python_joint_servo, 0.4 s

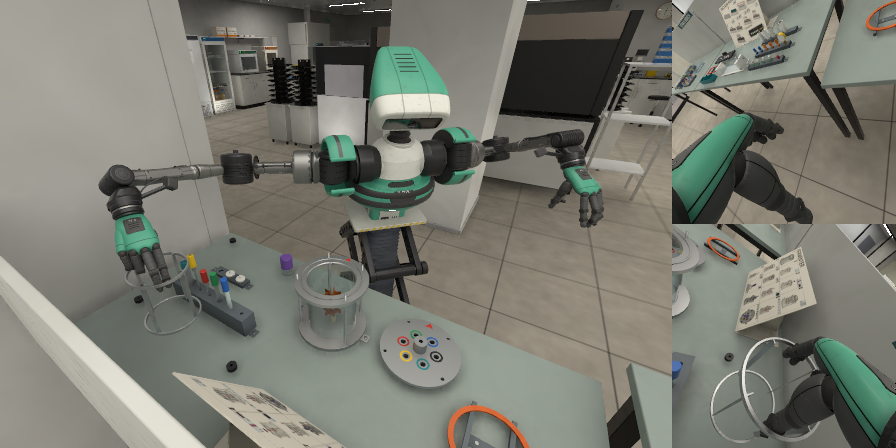R joints 97 102 -73 61 120 -84 -64, 346 -690 261, 7 1 -100, 91 41 7, 88, tips 14 0 126, 24 104 125, 7 101 127, -10 40 66, -22 39 60. L joints 116 122 -84 132 91 -75 10, 340 440 263, 0 0 -100, -100 0 0, 96, tips 15 12 123, 21 -106 124, 4 -106 125, -13 -107 122, -28 -104 102. Torso joints 214. Base. Camera 963 -412 703, -84 19 -51, 22 97 -1
right.servo_j([1.695, 1.780, -1.280, 1.064, 2.090, -1.465, -1.116])
right.gripper.move(0.088)
right.move_thumb(0.014, 0.000, 0.126)
right.move_index(0.024, 0.104, 0.125)
right.move_middle(0.007, 0.101, 0.127)
right.move_ring(-0.010, 0.040, 0.066)
right.move_little(-0.022, 0.039, 0.060)
left.servo_j([2.026, 2.127, -1.458, 2.301, 1.588, -1.310, 0.181])
left.gripper.move(0.096)
left.move_thumb(0.015, 0.012, 0.123)
left.move_index(0.021, -0.106, 0.124)
left.move_middle(0.004, -0.106, 0.125)
left.move_ring(-0.013, -0.107, 0.122)
left.move_little(-0.028, -0.104, 0.102)
torso.move(0.214)
base.move(0.000, 0.000, 0.000)

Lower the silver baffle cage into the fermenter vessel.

right.servo_j([1.726, 1.754, -1.123, 1.267, 2.098, -1.676, -1.054])
right.gripper.move(0.096)
right.move_thumb(0.017, -0.030, 0.115)
right.move_middle(0.005, 0.134, 0.114)
right.move_little(-0.021, 0.039, 0.060)
left.servo_j([2.026, 2.128, -1.459, 2.300, 1.588, -1.309, 0.180])
